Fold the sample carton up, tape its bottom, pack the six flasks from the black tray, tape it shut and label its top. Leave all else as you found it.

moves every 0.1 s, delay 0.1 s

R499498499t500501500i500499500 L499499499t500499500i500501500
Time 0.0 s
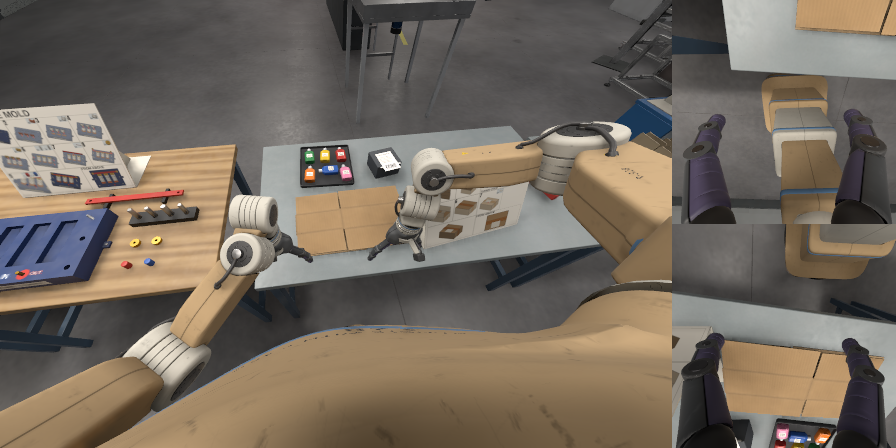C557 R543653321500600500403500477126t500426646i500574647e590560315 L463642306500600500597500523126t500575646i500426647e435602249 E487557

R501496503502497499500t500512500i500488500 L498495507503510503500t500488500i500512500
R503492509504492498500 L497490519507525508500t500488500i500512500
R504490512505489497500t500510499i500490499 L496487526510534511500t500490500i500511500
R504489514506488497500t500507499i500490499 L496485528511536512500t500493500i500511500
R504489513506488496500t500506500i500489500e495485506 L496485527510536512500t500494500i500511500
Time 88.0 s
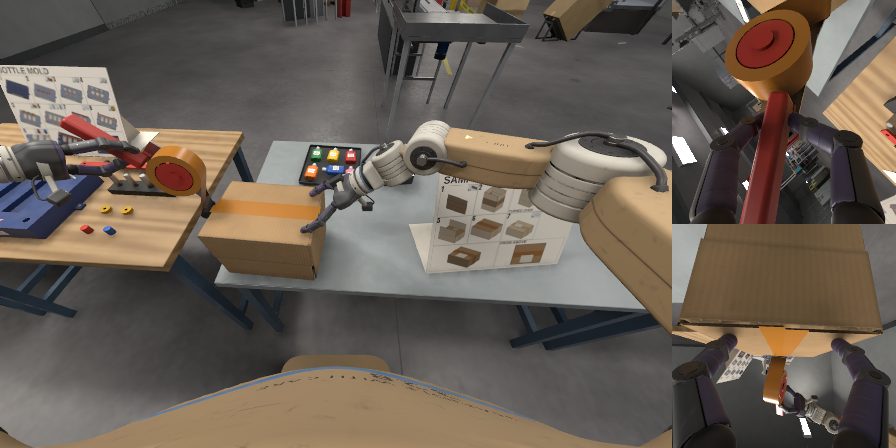C552 R483608344425565508490500400104t500440646i500561646e579548304 L386577354559539570440580505014t500511642i500480648e359538247 E500552

L502498498499500481500
L503498499498500481500
L504498499498500480500t500478490i500547469
L504499498499500480500
L505502498499500483500t500480491i500548467
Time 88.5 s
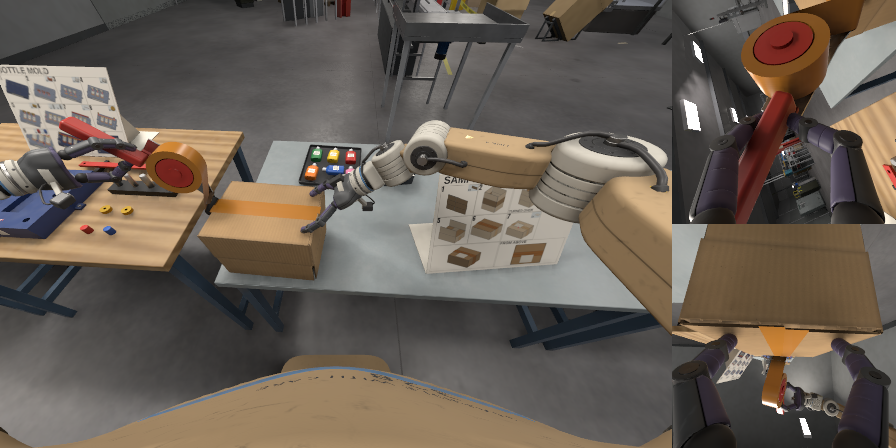C552 R483608343425566508490500400104t500440646i500561646e580548304 L386577354569520570470595502015t500510641i500479649e360542249 E500552

L506505498499501486500
L507510498499501490500e506515516
L507514498e506515513
L508514499
L508514499
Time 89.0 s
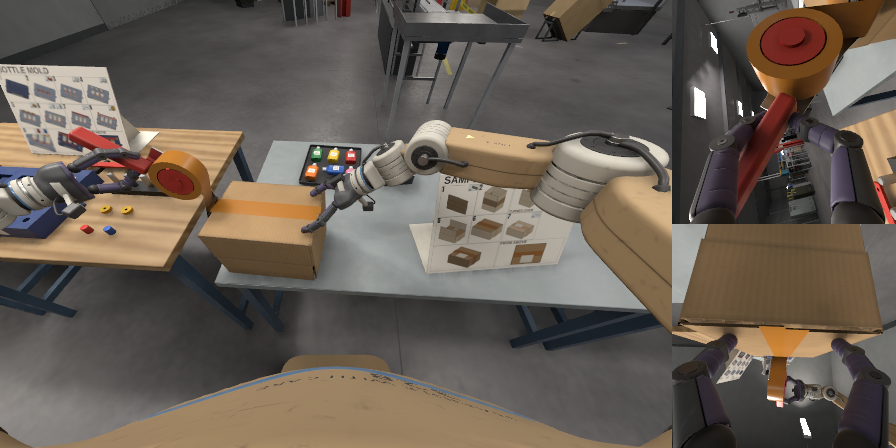C552 R484608343425566508490500401104t500440646i500561646e580548304 L386583353571513569481598502016t500512642i500479649e362548254 E500552

L508508499
hold
Lt500479491i500549466
hold
L508495500500500497500
L507491501501500505500
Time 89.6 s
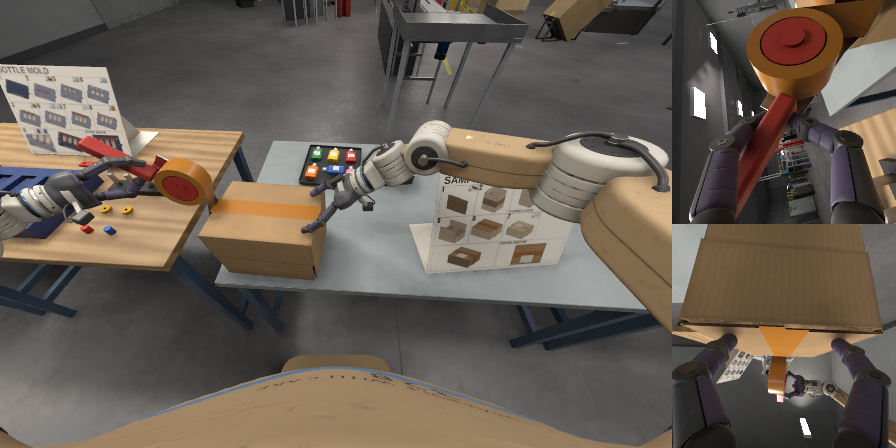C552 R484608343425566508490500401104t500440646i500561646e580548304 L386587353571513569481598502016t500512642i500479649e363551255 E500552

L505487501502500515500
L501484500502499520500i500548465
L499484499502499522500
L498482498501500523500t500475488i500546465
L497476498501500523500t500473486i500544468
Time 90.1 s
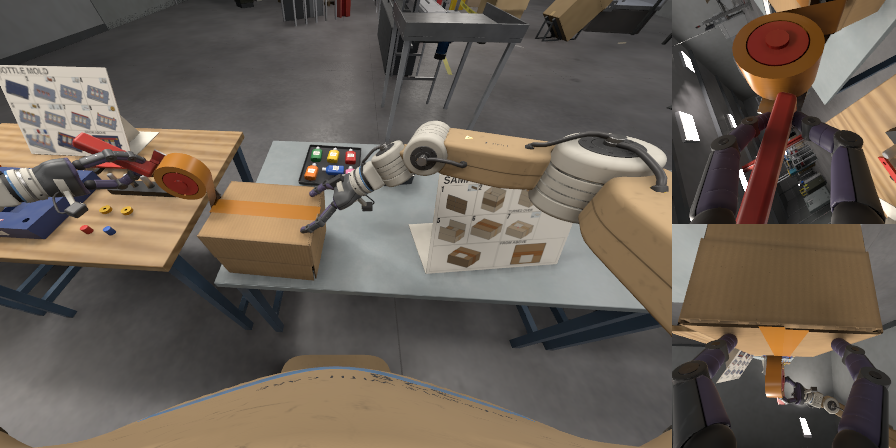C552 R483608344425565508490500400104t500440646i500561646e580549304 L386583354564531570452588505016t500516645i500483647e359540250 E500552

L497463498501500516500
L498453498500500507500
L501446499500500504500
L504444499501500505500
L511442499501501506500
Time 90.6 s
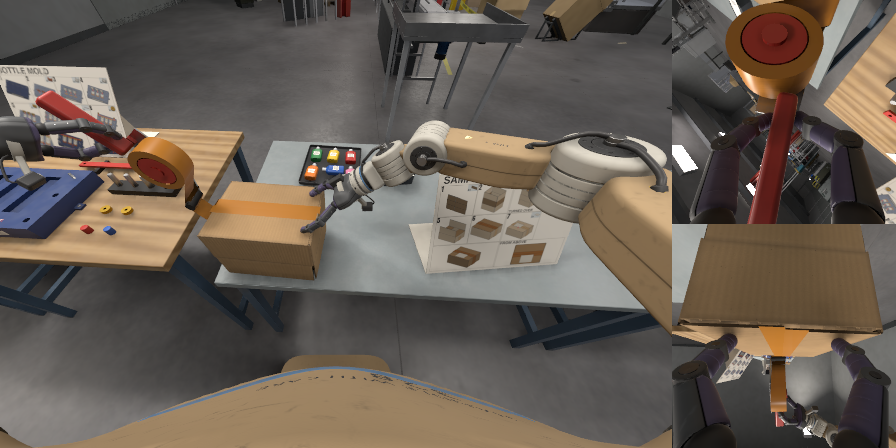C552 R483608344425565508490500400104t500440646i500561646e580548304 L384564353554546571431572506015t500516646i500484646e359533246 E500552

R502507497 L519445500500501508500
R502501497 L535460509499502508500
R502494497 L550479518498503507500e515473528
R502488498 L559489522498504506500e519474532
R501482499t500499500i500501500 L560491518498504506500e521476531
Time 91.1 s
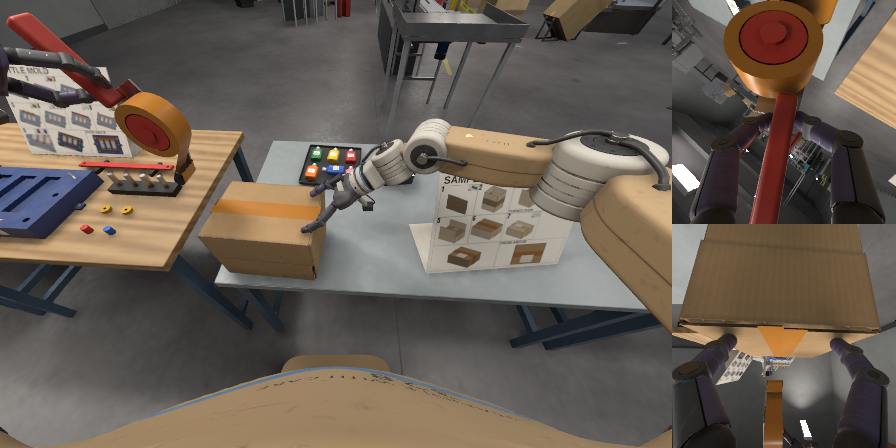C552 R484607343426567507490500401103t500440646i500559647e580548304 L398543357548554569421561508015t500516646i500484646e364521255 E500552

R501482497t500499500 L560492513499504505500
R499482497500501500500 L560494510500504505500
R494485494501504502500 L561496509500504505500
R488489490502508504500 L562497506500504505500
R483493486502511505500 L562499502500504505500e533483526
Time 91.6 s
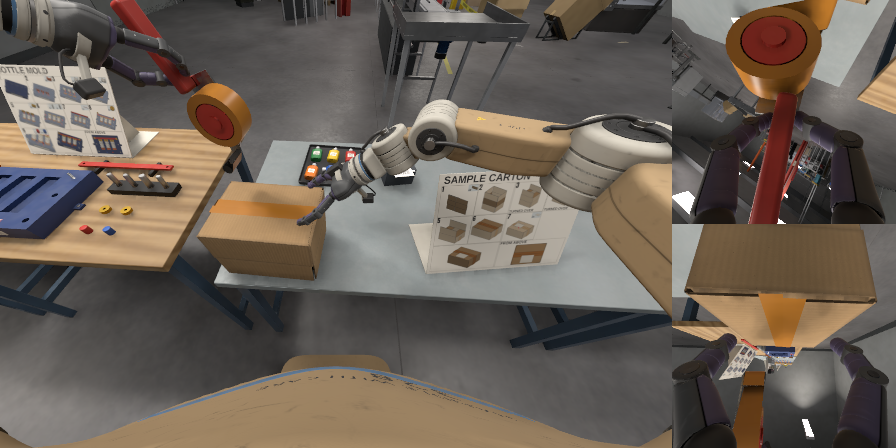C552 R481599341425565512485501401104t500439646i500560647e582545304 L433541366546562563414550513015t500516646i500484646e379508273 E500552

R478495484502512506500 L561500499501504505500
R476494486502512508500e491512500 L561501495502504505500
R475494489503510508500e488511500 L561503492502504504500
R476493494503506507500e486514499 L560504489502504504500
R475492498502502507500e484513499 L560506487502505504500
